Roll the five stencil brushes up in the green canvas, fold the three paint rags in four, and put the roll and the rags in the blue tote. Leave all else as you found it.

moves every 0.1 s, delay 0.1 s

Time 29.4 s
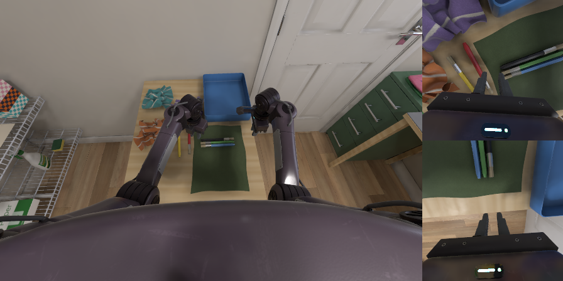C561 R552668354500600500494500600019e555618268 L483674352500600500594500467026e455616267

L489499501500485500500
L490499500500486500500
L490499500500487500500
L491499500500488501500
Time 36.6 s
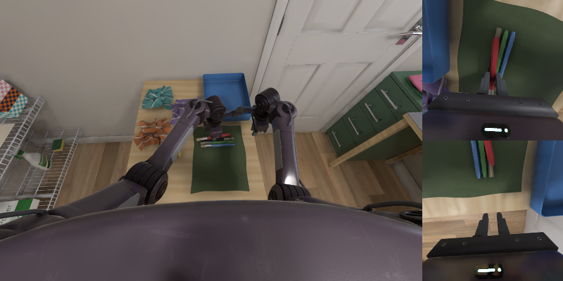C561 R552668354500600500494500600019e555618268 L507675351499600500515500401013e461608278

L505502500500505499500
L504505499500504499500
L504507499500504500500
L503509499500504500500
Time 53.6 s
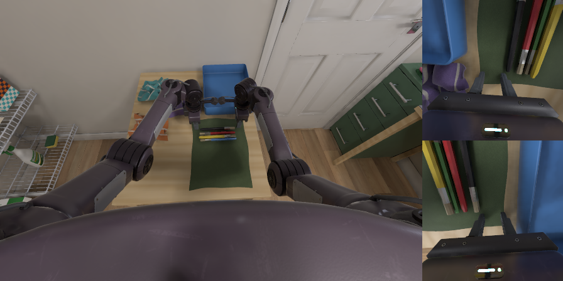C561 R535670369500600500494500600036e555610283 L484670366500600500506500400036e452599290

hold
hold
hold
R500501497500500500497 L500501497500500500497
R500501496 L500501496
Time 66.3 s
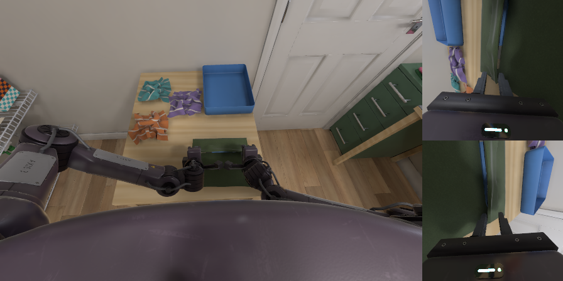C561 R537665331496567574496426567026e611603248 L486665328496567574504574433026e411587288

Re489511478
Re487511477
Re486511477
R500499498e489508482 L500499498
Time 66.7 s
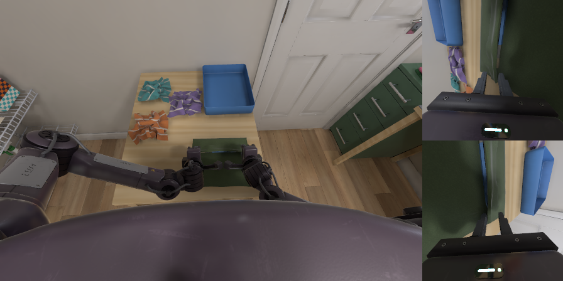C561 R537665331496567574496426567026e606608237 L486665328496567574503574433026e411587288

R500498495 L500498496
R500497493 L500497493499500500500
R500496491499501500500 L500496490
R500495488498501500500 L500495488498500500500
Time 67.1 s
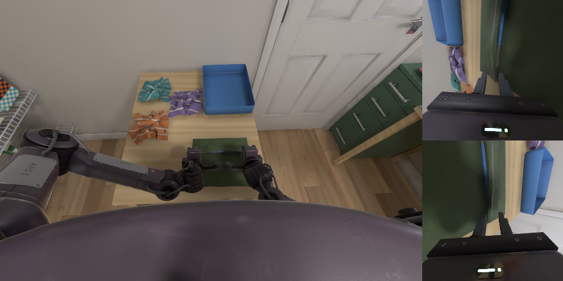C561 R537664329496568574496426568026e605608234 L486664326496568574504574432026e411586289

R500493488498500500500 L501493488498500500500
R500493491497499500500 L500493490498499500500
R500492494497500500500 L501493494497500500500
R499492497495500500500 L502493496494500499500
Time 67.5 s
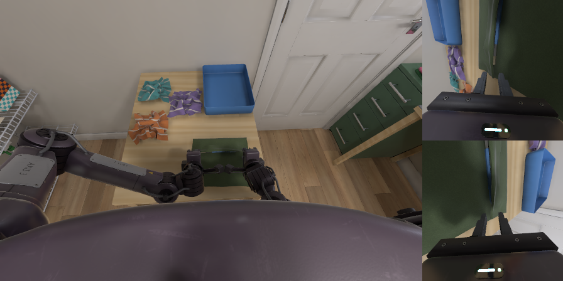C561 R538662325496570571496429570026e607606233 L487662323496570571504571430026e409587287

R496492499492500500500 L504491498492500499500
R495491501490499500500 L503490500491501499500
R494491501489499500500 L503491502490501498500
R494492500490500500500 L503492503490501498500
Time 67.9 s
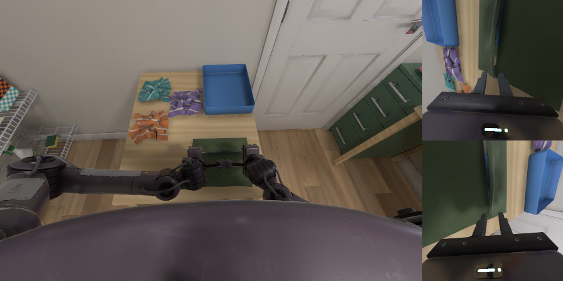C561 R536658325495579562495438578026e605608233 L489658322498579562504562421026e404601266

R494493500490500500500 L503493503490501499500
R494494502488499501500 L505493504490500499500
R494495503486499501500 L505495505488499498500
R492498504485499500500 L505497507486500498500
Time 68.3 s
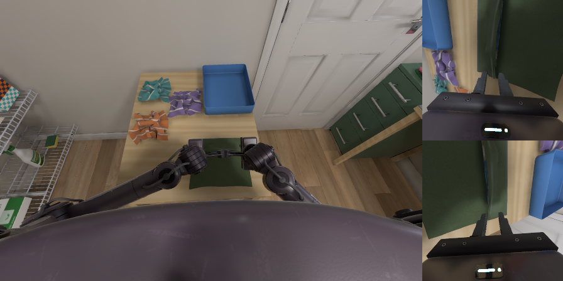C561 R534656326495588547495453588026e584618226 L491655324500588548504548412026e418617246

R490499508485499500500 L504500509485500498500
R490501511485500501500 L506501512485500498500
R489502513485500501500 L507502514485500498500
R489502513486500500500 L507502514486500498500
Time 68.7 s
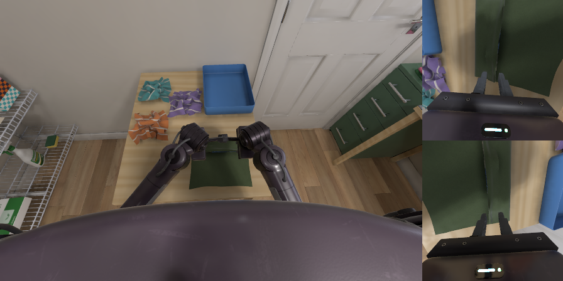C561 R530656330494597525495475597026e561624235 L493656328504597526505525403026e445623242

R490502512487500500500 L507502513487499498500
R492501509490500501500 L506501510490500499500
R494500506493500501500 L504500507494500500500
R497500504496500500500 L502500504497500500500
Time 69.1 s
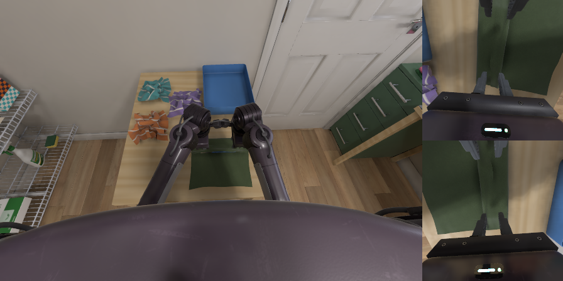C561 R526657335493599507494492600026e552623246 L496657333506600508505507400026e457622249

hold
hold
hold
L500499499
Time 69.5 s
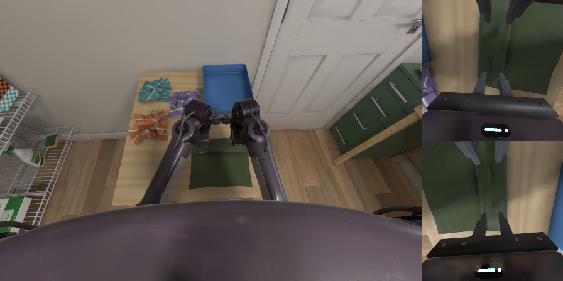C561 R525657336493600505494495600026e551623248 L497657334506600506505506400026e458621250

hold
hold
R501499499
hold
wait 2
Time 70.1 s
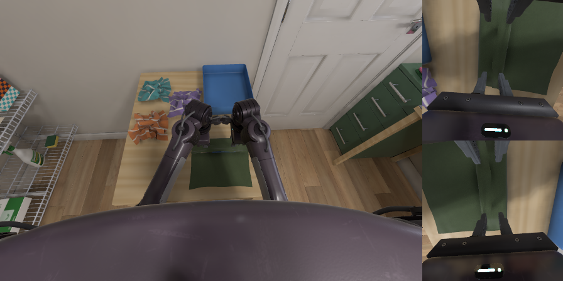C561 R526657336493600505494495600026e551623247 L497657334506600506505506400026e458621250

Le497499503
Le494499505
Le493499507
Le494499508
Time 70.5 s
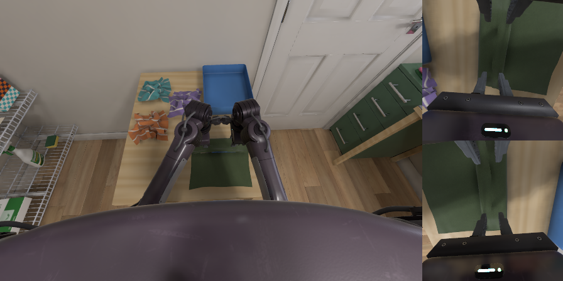C561 R526657336493600505494495600026e551623247 L497657334506600506505506400026e455621251

Le495499509
Le495498510
Le496497511
Le497497512
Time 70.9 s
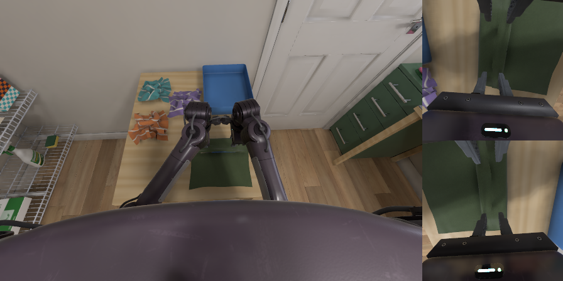C561 R526657336493600505494495600026e551623247 L497657334506600506505506400026e453621255

Le497497513
Le498496514
Le498495515
Le498494516
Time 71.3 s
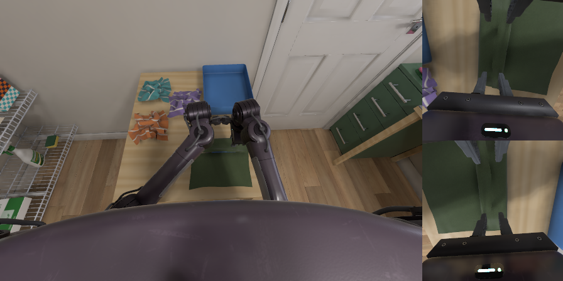C561 R526657336493600505494495600026e551623247 L497657334506600506505506400026e451619260

Le498494517
L499499499e498493517
Le497492518
Le497492517
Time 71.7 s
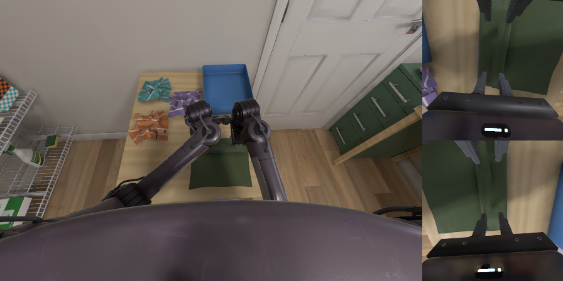C561 R526657336493600505494495600026e551623247 L497657334506600506505506400026e449616267

hold
hold
hold
R499499499
R499495499e500495502 L500494499e502494502
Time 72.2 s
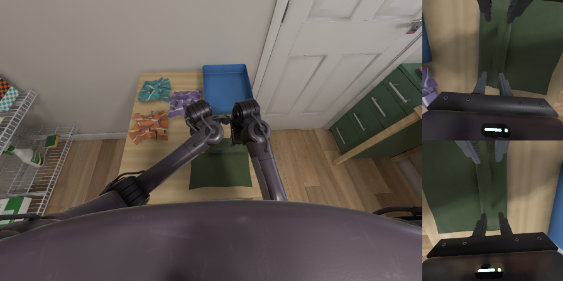C561 R525657336493600505494495600026e551623247 L497657334506600506505506400026e448615270

R500487499e500487502 L500486499e502486502
R500478499e499480503 L499479499e502480501
R500474499e499478503 L499474499e500478502
R500474499e499479503 L500473499e499478503
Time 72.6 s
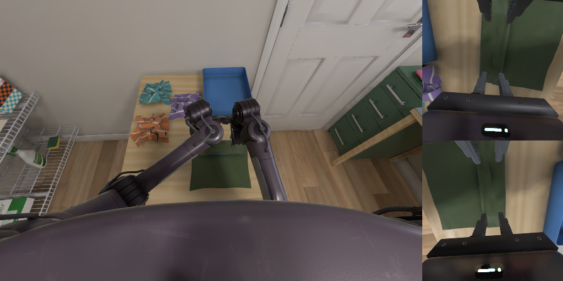C561 R525656336493600505495495600026e551624247 L496656334506600506505506400026e447616270

R500477499e499480503 L500477499e501479502
R500480499e499480502 L500480499e503480500
R500485499e500480501 L500484499e507481497
R499493499e501486501 L500491499e508488496
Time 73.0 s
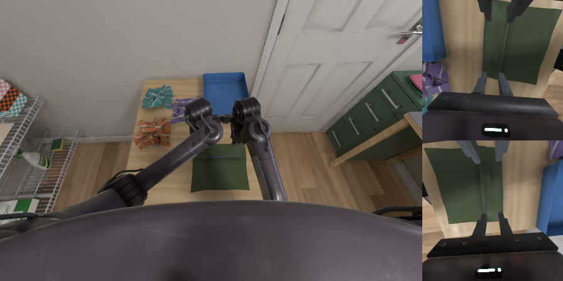C561 R526656336493600505494495600026e551623247 L497656334506600506505506400026e447614270

R500498499
hold
hold
hold
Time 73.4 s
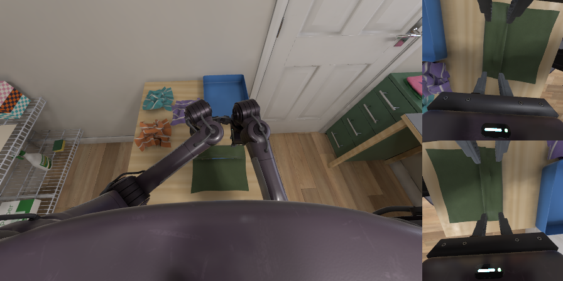C561 R526657336493600505494495600026e551623247 L497657334506600506505506400026e448615270

hold
B500500491
B500500475
B500500462
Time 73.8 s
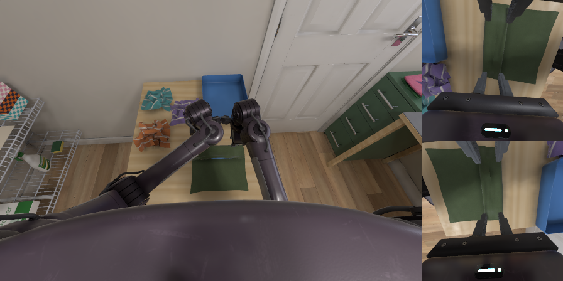C561 R526657336493600505494495600026e552623248 L497657334507600506505506400026e447615269

B500500462
B500500475
hold
hold
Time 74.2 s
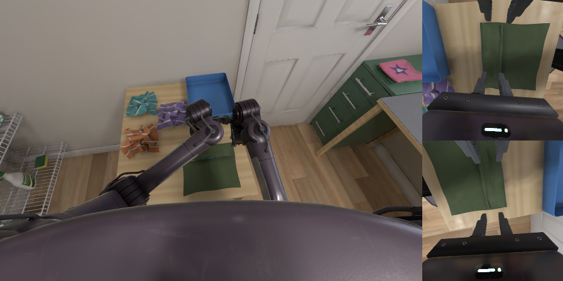C561 R525657336493600505494495600026e551623247 L496657334506600506505506400026e447615270

hold
hold
hold
hold
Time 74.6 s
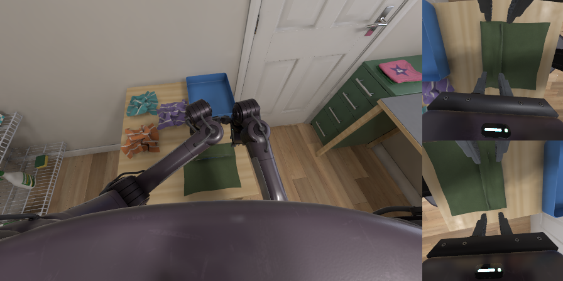C561 R526657336493600505494495600026e552623247 L497657334506600506505506400026e448615270

Le503502497
Le505505490
Le507507484
Le507507483
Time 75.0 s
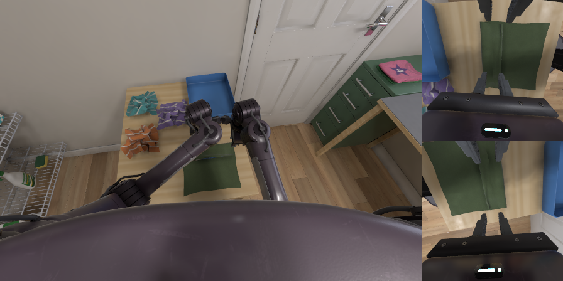C561 R526657336493600505494495600026e551623247 L497657334506600506505505400026e449617266

Le506506484
Le506506486
Le505505487
Le505504487
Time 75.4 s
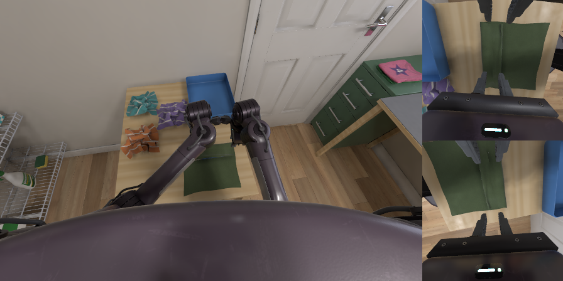C561 R526657336493600505494495600026e551623247 L496657334506600506505506400026e451619259

Le506503488
Le506503489
Le506503490
hold
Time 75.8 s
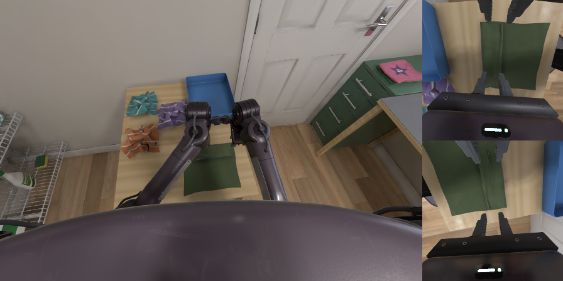C561 R526657336493600505494495600026e551623247 L497657334506600506506506400026e453621254

R499500500500500500540 L499500499500500500540e506501494
R496502501500499500540 L497502500500499500540e506501494
R492504502500498499540 L494505500500499500540
R488508504500498499540 L490509502500498501540
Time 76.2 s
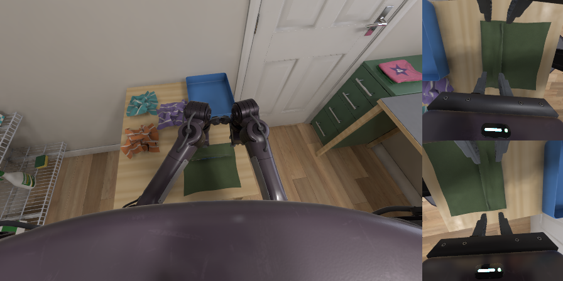C561 R524658336493600505493495600033e551623249 L495658335506600506506505400026e454621252

R485512507499497499540 L486512504499496501540
R482515508499496499540 L485515504498496501540
R482516509500496499527 L485516504499496501538
R482516508499496499500 L485517504499496501500
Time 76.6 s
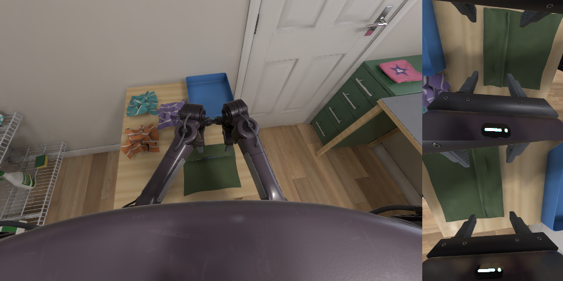C561 R516666341495600503487497599089e550622254 L488666337504600504513503401066e453621251

R484516507499497499500 L486517504499496501500
R488515506500498499500 L490516504499498500500
R493515505499499499500 L494514504499499500500
R497514504499499500500 L497513503
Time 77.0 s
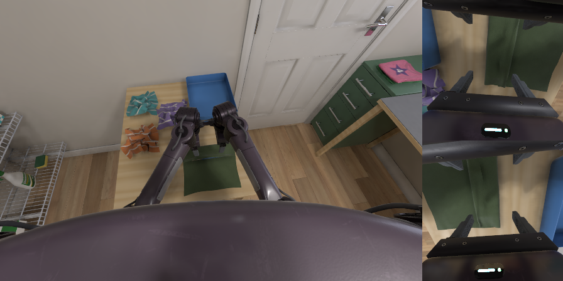C561 R511673343497600500484499599089e549620259 L484673339503600502516501401087e454621252

R499513503 L499513502499499500500
R500512502500500500500 L500513501
R500512501 L500512502
R500509500499500500500 L499509501
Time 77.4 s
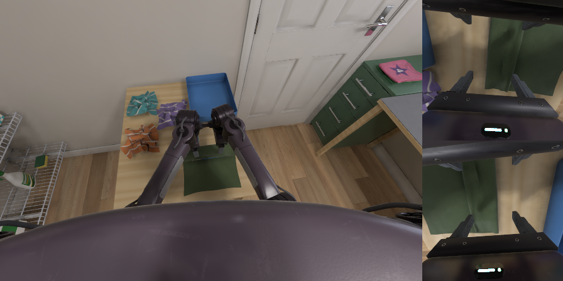C561 R511678345497600500484499599089e549620261 L484678340504600501517500401087e456621253

R500506500 L500505500
L500502499
hold
L500500499499500500500
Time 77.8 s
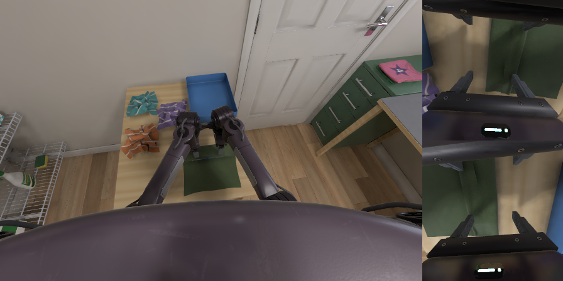C561 R511680345497600499483500599089e548620262 L484680340504600501517501401087e456621253

hold
hold
R500500500 L500500499
R500501500 L500501499
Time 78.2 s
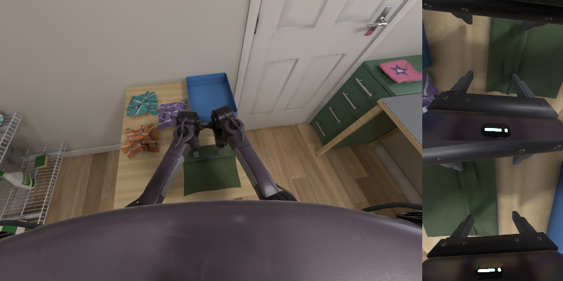C561 R511680345497600499484500599089e548619262 L484680340504600500517500401087e457621253

R500503499 L500502499
R500504499 L500503499
R500504499 L500504499
R500504499 L500505499
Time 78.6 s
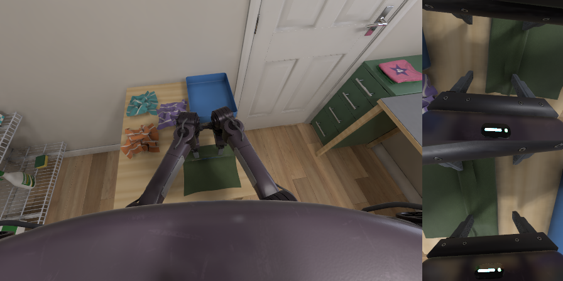C561 R511682345497600499484500599089e548619262 L484682340504600500517500401087e457620254

R500503499 L500503499
R500502499 L500501499
hold
L500500499
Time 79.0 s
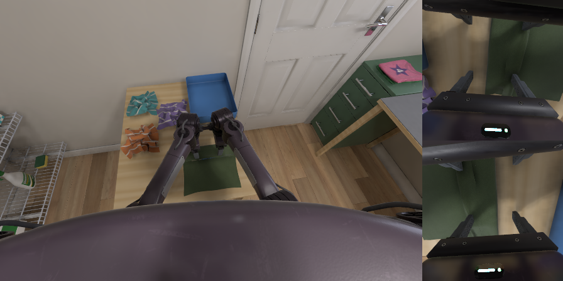C561 R511683345497600499484500599089e548619262 L484683340504600500517500401087e457620253

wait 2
R501499498 L500499498
R501499497 L500499497
R501499495 L500500495
R501499493 L501499493
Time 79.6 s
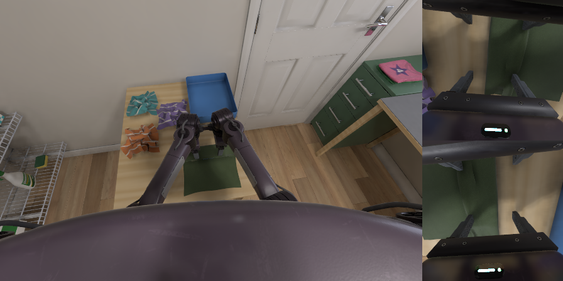C561 R511683344497600499484500599089e549620261 L484683340504600500517500401087e457621253

R501500492 L501499493
R501500492 L501500493
R501500493 L501501492
R501500494 L500501493
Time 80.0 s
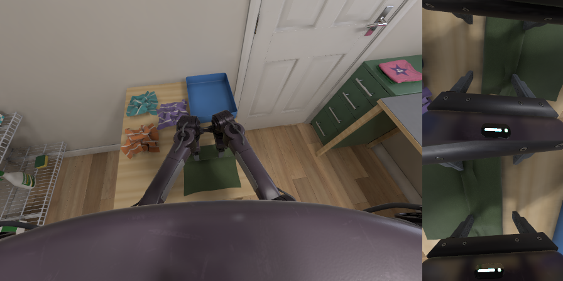C561 R511683341497600499484500599089e550621259 L485683337504600500517500401087e456621250

R500502493 L500502494
R500504493 L501503494
R501504495 L501503494
R501503497 L500503496
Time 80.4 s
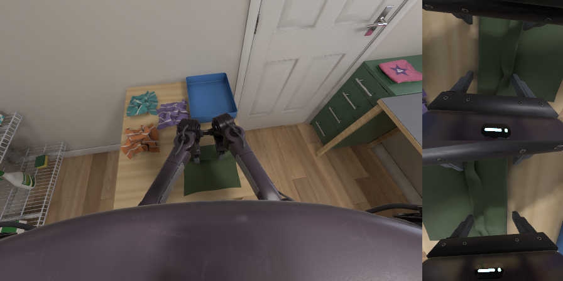C561 R512685339497600499484500599089e550621257 L485685335504600500517500401087e456622248

R500503498 L500503498
R500503498 L501503498
hold
hold
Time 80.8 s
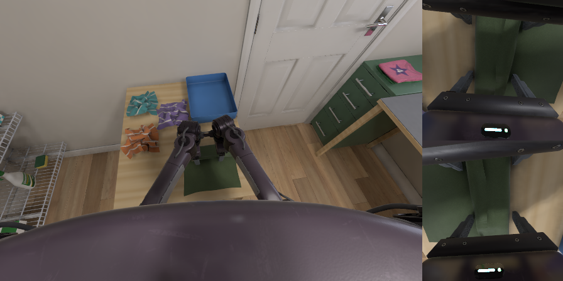C561 R512686338497600499484500599089e551621256 L485686334504600500517500401087e456622248

hold
R500500499500500500497 L499500500501500500497
R500501500
L499500500
R500499501 L500500501500500500497
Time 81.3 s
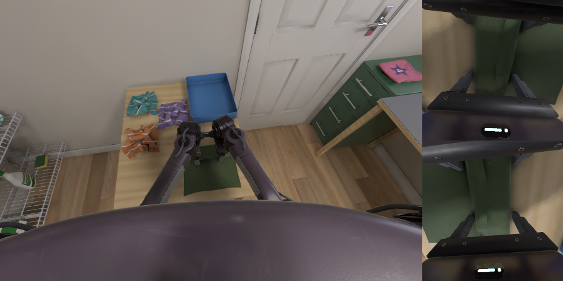C561 R512687339497600499484500599089e550621257 L485686334504600501517500401084e456622248

R500499502500500500497 L500499502
R499499503 L500499503500500500497
R499499504501500500497 L499500503
R499499504 L499500504500500500497
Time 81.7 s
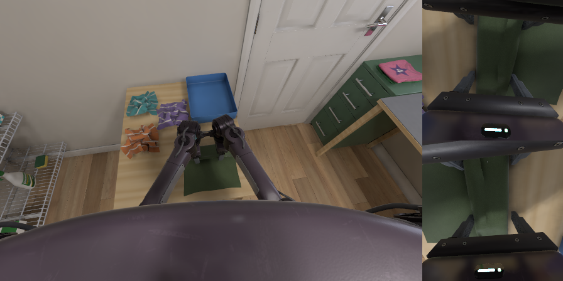C561 R511687340497600499484500599081e550621258 L485686335504600501517500401080e456622249

R500499503500500500497 L499499504
R499499503 L499499503500500500497
R499499503500500500497 L499499502
L500499502500500500497
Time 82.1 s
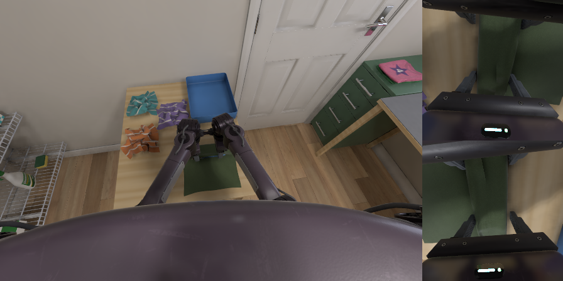C561 R511687342497600499484500599075e549620260 L484687337504600501517500401074e457621251

R500499500500500500497
L500499499500500500497
R500499499500500500497
L500499499500500500497
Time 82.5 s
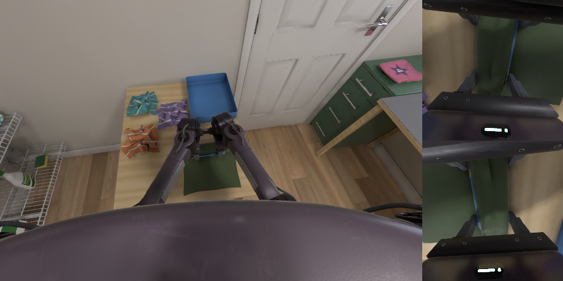C561 R511686342497600499484500599069e549620260 L484686338504600500517500401069e457621251

R500500499500500500497
hold
R500499499500500500497
hold
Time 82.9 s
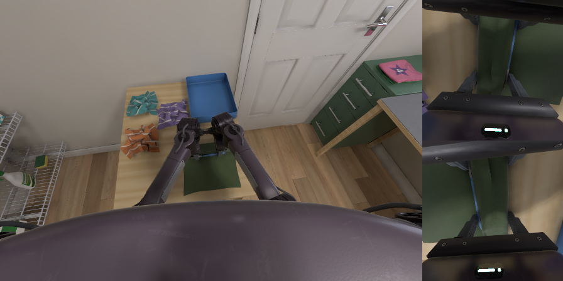C561 R511686342497600499484500599067e549620260 L484686338504600500517500401068e457621251

hold
hold
hold
hold
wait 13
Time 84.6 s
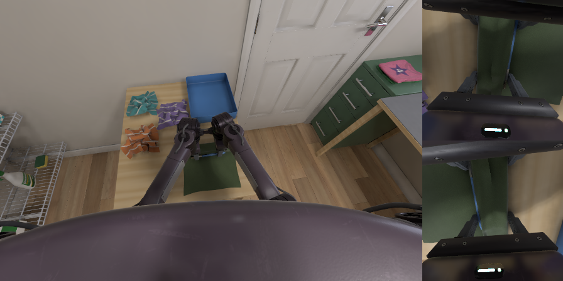C561 R511686342497600499484500599067e549620260 L484686338504600500517500401068e457621251

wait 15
R500500499501500500533
hold
R500500499500500500500
hold
